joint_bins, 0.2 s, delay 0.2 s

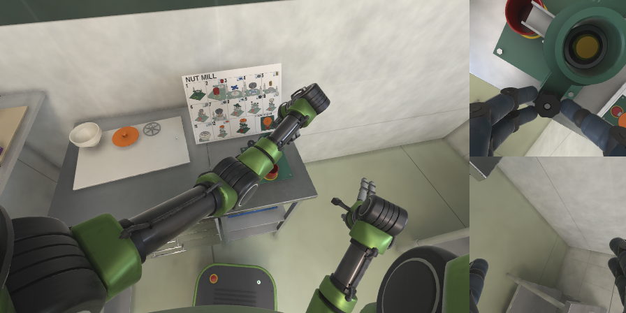R joints 29 -21 141 0 -109 0, 388 -392 107, 69 -38 -62, 55 -30 78, 126, tips 0 -75 146, 12 74 147, -12 74 147. L joints -39 51 53 -36 -95 -105, 631 -160 131, -5 -5 -100, 75 66 -7, 23, tips 0 22 144, 12 -19 146, -12 -17 145. Torso joints 685. Base. Camera 104 2 778, 54 4 -84, 7 -100 0

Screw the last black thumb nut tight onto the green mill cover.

128 128 128 128 128 128 255 128 128 128 128 128 128 128 128 128 129 132 120 131 124 143 42 128 128 128 128 130 128 128 131 128 128 128 128 128
